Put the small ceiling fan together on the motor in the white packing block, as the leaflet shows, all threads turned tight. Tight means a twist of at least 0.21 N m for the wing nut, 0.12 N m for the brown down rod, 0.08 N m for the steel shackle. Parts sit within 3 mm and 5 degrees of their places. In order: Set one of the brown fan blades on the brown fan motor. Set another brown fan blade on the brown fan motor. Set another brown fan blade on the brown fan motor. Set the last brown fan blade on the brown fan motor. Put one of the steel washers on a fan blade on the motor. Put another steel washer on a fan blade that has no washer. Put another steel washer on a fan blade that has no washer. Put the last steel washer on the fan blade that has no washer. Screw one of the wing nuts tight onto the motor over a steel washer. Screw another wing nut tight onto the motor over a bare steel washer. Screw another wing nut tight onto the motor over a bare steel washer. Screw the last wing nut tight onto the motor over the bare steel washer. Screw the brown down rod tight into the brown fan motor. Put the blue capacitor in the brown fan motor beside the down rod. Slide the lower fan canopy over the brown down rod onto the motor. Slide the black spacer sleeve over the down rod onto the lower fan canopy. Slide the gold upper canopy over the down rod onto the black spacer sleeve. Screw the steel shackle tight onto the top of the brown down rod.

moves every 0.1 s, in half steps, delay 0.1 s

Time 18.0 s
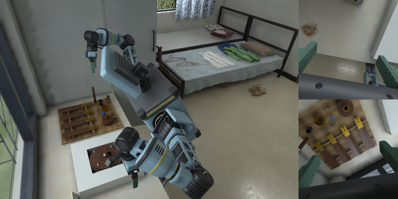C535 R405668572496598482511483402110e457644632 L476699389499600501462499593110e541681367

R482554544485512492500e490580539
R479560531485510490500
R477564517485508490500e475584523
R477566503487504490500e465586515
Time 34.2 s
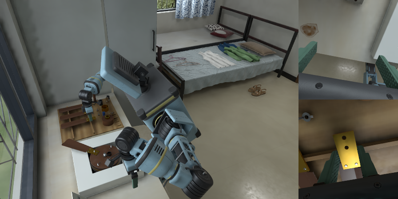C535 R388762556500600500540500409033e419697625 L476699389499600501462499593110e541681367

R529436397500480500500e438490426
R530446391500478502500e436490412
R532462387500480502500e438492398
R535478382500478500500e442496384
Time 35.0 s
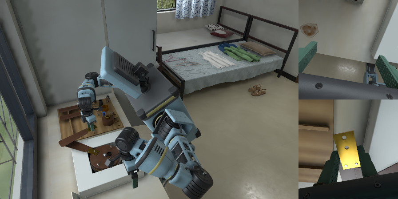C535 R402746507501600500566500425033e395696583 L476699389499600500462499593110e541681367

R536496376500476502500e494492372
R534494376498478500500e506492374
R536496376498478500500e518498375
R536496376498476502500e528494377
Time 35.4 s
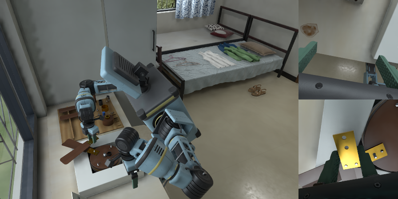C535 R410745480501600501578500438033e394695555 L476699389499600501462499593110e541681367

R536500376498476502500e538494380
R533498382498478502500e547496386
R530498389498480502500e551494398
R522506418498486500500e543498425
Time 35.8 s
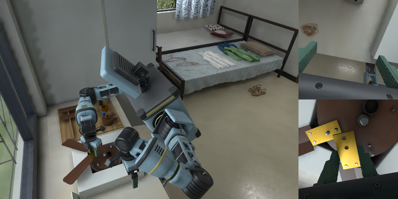C535 R418744453500600501588500452033e402694528 L476699389499600500462499593110e541681367

R513512449498492500500e529502456
R503514476498496500500
R499512494
hold
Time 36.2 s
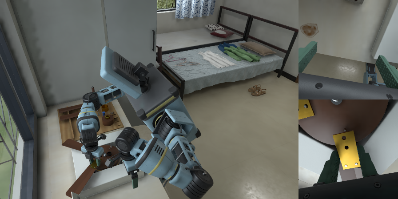C535 R421747440500600501591500459033e409694516 L476699389499600501462499593110e541681367

hold
R500500500
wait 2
R502502502498498502500
R505504505
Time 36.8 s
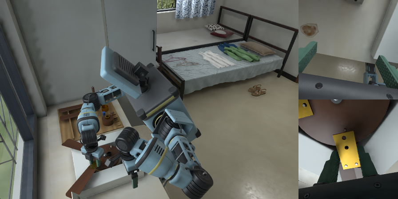C535 R421747440500600500591500460033e409695516 L476699389499600501462499593110e541681367

R505506505
R504506503
R502508502
R500508500
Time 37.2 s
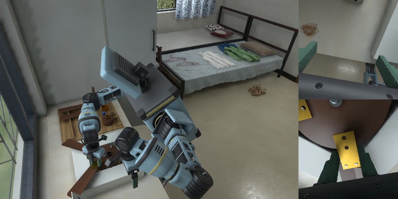C535 R422749441500600500592500460033e408695517 L476699389499600501462499593110e541681367

R500510500
R500510500
R500510500
R500510500
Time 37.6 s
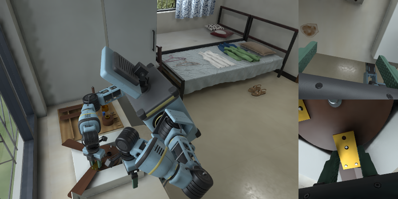C535 R422751441500600500592500460033e408697517 L476699389499600501462499593110e541681367

R500510500
R498508500500498500500
R498508500
R500510500500500500500
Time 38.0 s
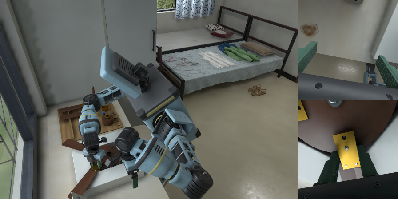C535 R422753441500600500592500461033e409698517 L476699389499600501462499593110e541681367

R502510500
R500508500
R500504500
hold
hold
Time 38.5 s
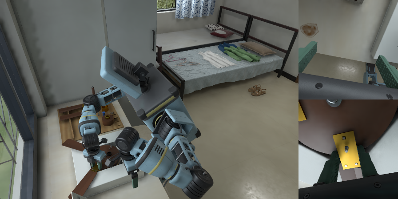C535 R422755441500600500592500461033e409699517 L476699389499600501462499593110e541681367

R500500500
hold
hold
hold
R500500500500500500514
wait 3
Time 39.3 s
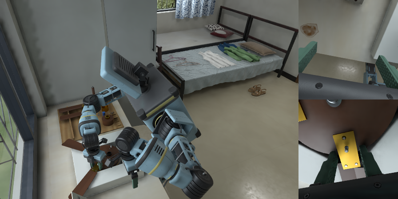C535 R422755441500600500592500461047e409699517 L476699389499600501462499593110e541681367

R500496502
R497484504500498500500
R493470517500492500500
R485456544500480500500
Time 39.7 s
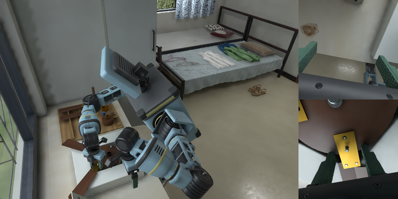C535 R422753442500600500592500461047e408698517 L476699389499600501462499593110e541681367

R477452573500466500500
R467468600500452498500
R463486616502444498500e451490612
R462498622502442498500e461494618
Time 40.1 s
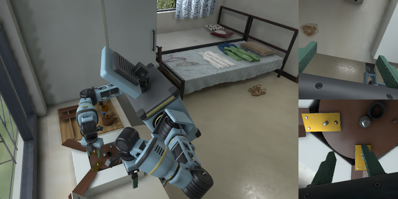C535 R417745457500600499599500485047e400695532 L476699389499600501462499593110e541681367

R460502624502442500500e470500623
R460506624502440500500e480504626
R460510624502440498500e492504628
R460512624502442498500e503506632
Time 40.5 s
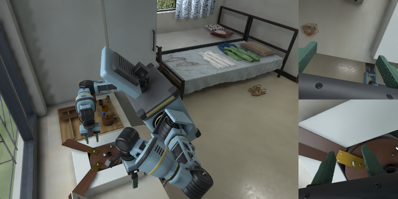C535 R409745483499600499596501529047e393694559 L476699389499600501462499593110e541681367

R462514624500442498503e515504634
R462518622502442498500e524504627
R460518622502440500500e535500622
R462518622500440498500
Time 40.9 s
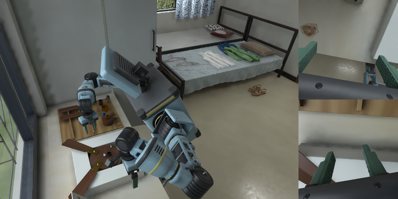C535 R400748511500600499574500567050e396695587 L476699389499600501462499593110e541681367

R462516620500442498500
R460518620500442500500
R460518620500440500500
R460516622500440500500
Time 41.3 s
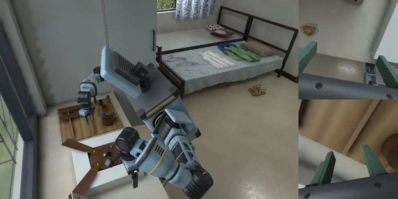C535 R392751537500600499538501592050e408696613 L476699389499600501462499593110e541681367

R460516622500442500500
R460518620500442500500
R463520616500442500500
R467520604500448500500
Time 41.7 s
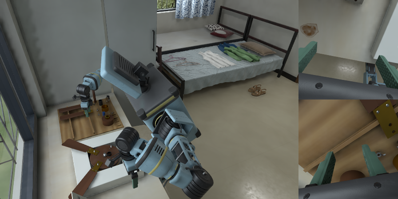C535 R383755564500600499495501600050e423694630 L476699389499600501462499593110e541681367

R472518583500458500500
R482516552502472500500
R490512525502486502500
R497506510
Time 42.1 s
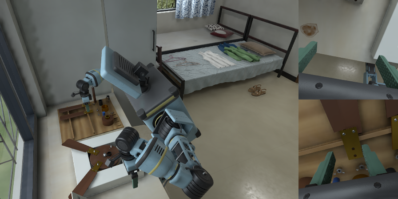C535 R377759583500600500465501594050e432693636 L476699389499600501462499593110e541681367

hold
R500500500500500500500
R500500498
hold
hold
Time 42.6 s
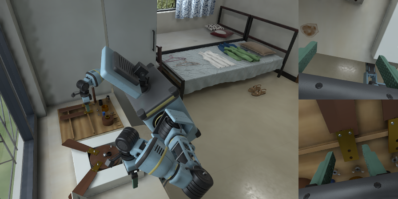C535 R377760584500600500463500593050e432693636 L476699389499600501462499593110e541681367

R500500498
hold
hold
R500506500
R498512500500500498496
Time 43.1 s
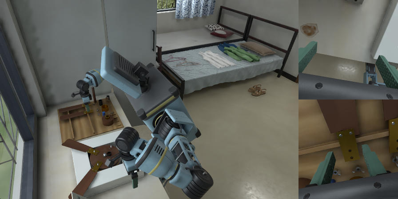C535 R377760584500600500463500593050e432693636 L476699389499600501462499593110e541681367

R498522500500498498500
R498528500
R500526502
R500522502
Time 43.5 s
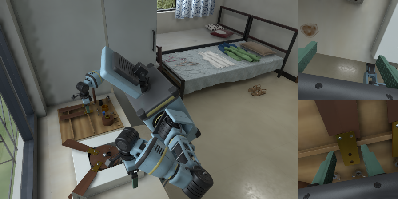C535 R376764584501600500462500592046e431694635 L476699389499600501462499593110e541681367

R500514500
R500506500
R500504500
hold
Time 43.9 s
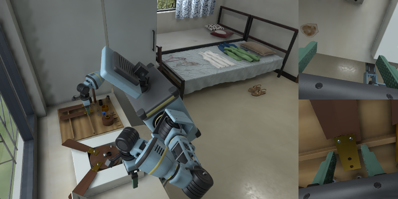C535 R377767584500600500462500592046e431695635 L476699389499600501462499593110e541681367

R500502500500500500473
hold
hold
hold
hold
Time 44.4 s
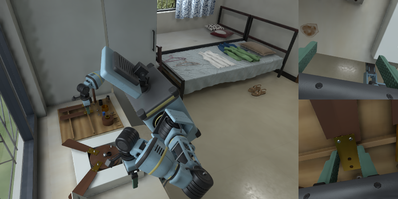C535 R377767584500600500462500592033e431695635 L476699389499600501462499593110e541681367

hold
R505494493500506500500
R511486481500512500500
R524474457500528500500
R542466433500544502500e487490494
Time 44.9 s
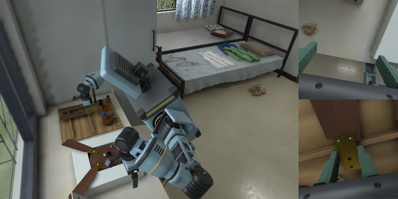C535 R378765581501600500469500595033e430695635 L476699389499600501462499593110e541681367

R553464415500556502500e474492482
R558466403500564500500e463500474
R563474402500566500500
R560476404500566500500
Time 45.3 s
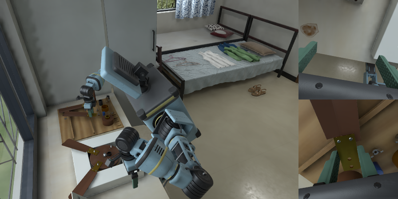C535 R390758562500600500512500599033e425694631 L476699389499600501462499593110e541681367

R561478402498566500500
R559480401500566500500
R558484403500566500500
R558484403500566502500
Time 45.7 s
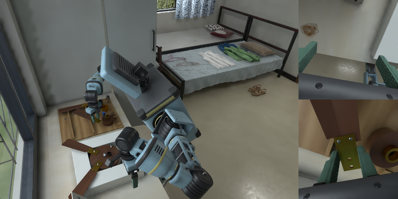C535 R403754540500600500558500582033e412696619 L476699389499600500462499593110e541681367

R561482402500568502500e439504394
R561482398500568502500e443500381
R561484398500568500500e452502372
R563484398500570500500e463504365
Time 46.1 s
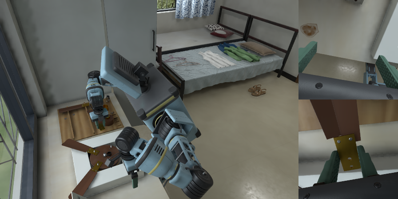C535 R417750518499600500590501543033e399697595 L476699389499600500462499593110e541681367

R564484396500570502500e476504359
R564484396498570502500e490498361
R561486402498568502500
R556488407500562500500
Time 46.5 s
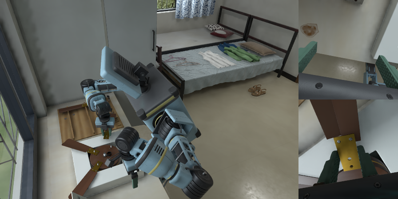C535 R431747495499600500600501492033e393698565 L476699389499600501462499593110e541681367

R545496426500548500500
R529506454498532500500
R513512478498518500500
R503510492
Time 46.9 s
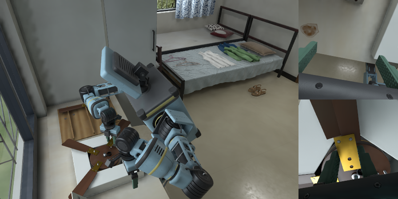C535 R439746481500600500592500461033e396698544 L476699389499600501462499593110e541681367

R500506500
hold
hold
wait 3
R500500502
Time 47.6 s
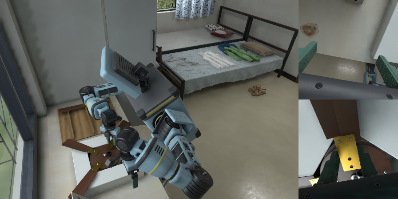C535 R439748481500600500591500460033e396699544 L476699389499600501462499593110e541681367

hold
hold
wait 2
R498502500502498500500
R498506502
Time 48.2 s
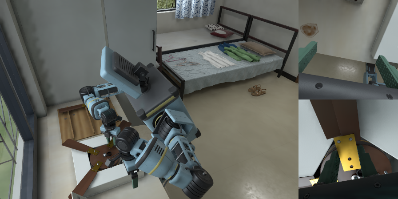C535 R439748481500600500592500460033e396699544 L476699389499600501462499593110e541681367

R500508502
R502508500
R500510500
R500510500
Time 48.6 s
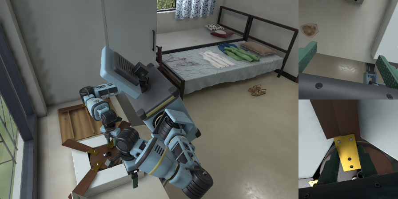C535 R439750481499600500592501460033e396700544 L476699389499600501462499593110e541681367

R500510500
R500510500
R500510500
R500510500
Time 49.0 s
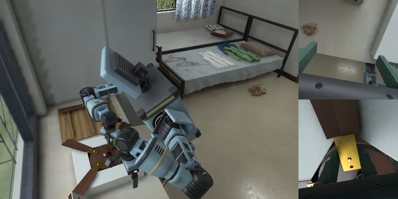C535 R439752481499600500592501460033e396702544 L476699389499600501462499593110e541681367

R500508500
R500508500
R500510500
hold
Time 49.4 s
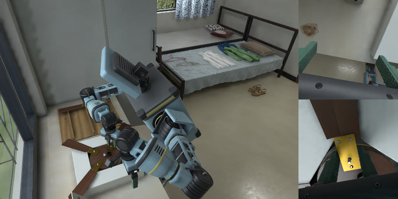C535 R439754481499600500592501460033e397703544 L476699389499600501462499593110e541681367

hold
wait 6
R500500500500500500514
hold
hold
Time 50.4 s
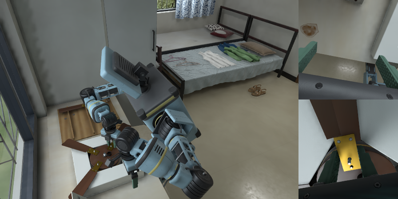C535 R439755481499600500592501460040e397703544 L476699389499600501462499593110e541681367

hold
R500494502
R497482508
R489470521500504500500
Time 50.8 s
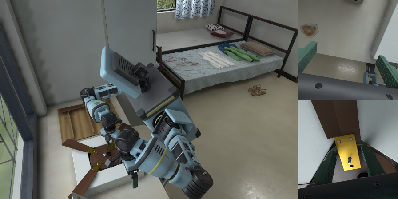C535 R439754481500600500592501460047e397703544 L476699389499600501462499593110e541681367

R475458545500508500500
R459460571500512500500
R446474593500516500500
R440490605500518498500
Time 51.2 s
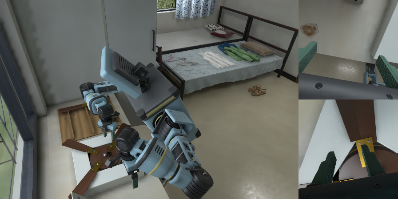C535 R432746493499600500589501454047e394699555 L476699389499600501462499593110e541681367

R440502607500520498500
R440510607500520500500e524496643
R438512606500520500500e538492641
R438514606500518500503
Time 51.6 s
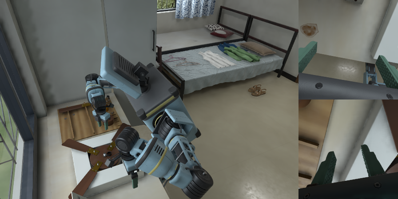C535 R419746517500600500581500441047e396698586 L476699389499600501462499593110e541681367

R440514607500518500500
R440514608502520500500
R438514606502520500500
R438514606500520500500
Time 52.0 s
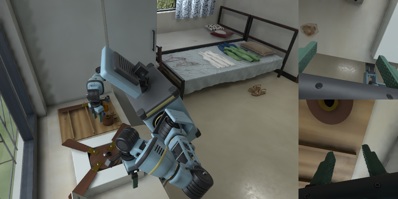C535 R406749541500600500572500430050e409697614 L476699389499600501462499593110e541681367

R438512606500518500500
R438512606500518500500
R438514604500520500500
R438514604500520500500
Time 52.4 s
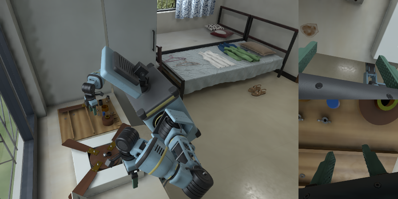C535 R392752564500600499561500421050e425694631 L476699389499600501462499593110e541681367

R438514606500518500500
R438514606500518500500
R438514606502520500500
R441516603502520500500
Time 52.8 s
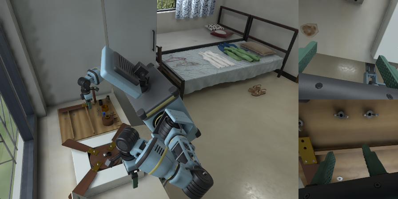C535 R378755588500600499549499413050e435692638 L476699389499600501462499593110e541681367

R446516591500516502500
R457516571500512502500
R476514541502508500500
R487512518
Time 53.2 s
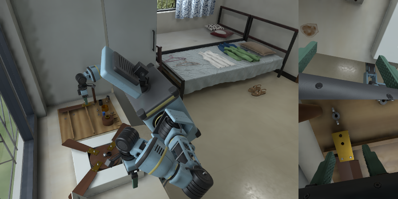C535 R368759606500600499539499408050e437692639 L476699389499600501462499593110e541681367

hold
hold
hold
hold
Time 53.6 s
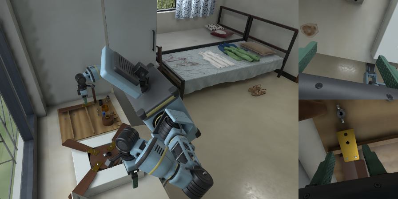C535 R367760608500600500538500408050e436692639 L476699389499600501462499593110e541681367

hold
R500500498
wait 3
R500506500
R498512500498502500496
R498522500
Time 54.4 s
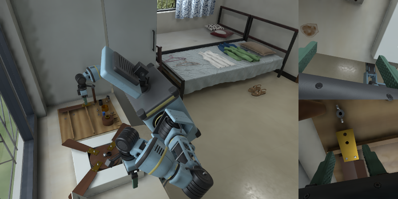C535 R367760607500600500538500408050e436692638 L476699389499600501462499593110e541681367

R498528498
R498528498
R498522500
R500514500
